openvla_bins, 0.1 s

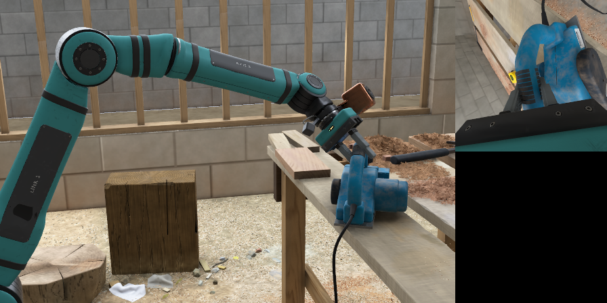R 331 19 1384, 60 74 -29, -54 64 54, 32. Camera 1293, -3 -96 -26

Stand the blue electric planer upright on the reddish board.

132 121 131 128 128 128 52
